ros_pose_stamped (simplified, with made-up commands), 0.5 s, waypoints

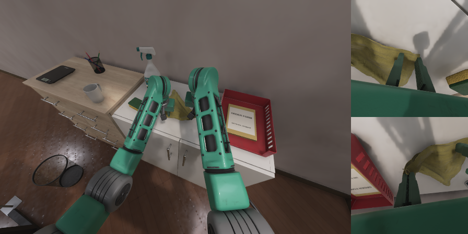R 670 80 209, 30 5 -95, -17 99 0, 2. L 647 246 133, 21 4 -98, -22 98 0, 28. Base. Head 23 52. Camera 270 29 661, 57 24 -79, 38 -92 0
right_pose: {position: {x: 0.6696, y: 0.0803, z: 0.2087}, orientation: {x: -0.085, y: 0.984, z: 0.012, w: 0.155}}
right_gripper: {position: 0.0020}
left_pose: {position: {x: 0.6467, y: 0.2458, z: 0.1329}, orientation: {x: -0.111, y: 0.988, z: 0.010, w: 0.107}}
left_gripper: {position: 0.0276}
base: {forward: 0.0000, left: 0.0000, turn_left: 0.000}
head: {pan: 0.393, tilt: 0.906}

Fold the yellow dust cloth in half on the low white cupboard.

right_pose: {position: {x: 0.6693, y: 0.0801, z: 0.2086}, orientation: {x: -0.085, y: 0.984, z: 0.012, w: 0.155}}
right_gripper: {position: 0.0000}
left_pose: {position: {x: 0.6479, y: 0.2384, z: 0.1274}, orientation: {x: -0.111, y: 0.988, z: 0.011, w: 0.103}}
left_gripper: {position: 0.0139}
base: {forward: 0.0001, left: 0.0002, turn_left: 0.000}
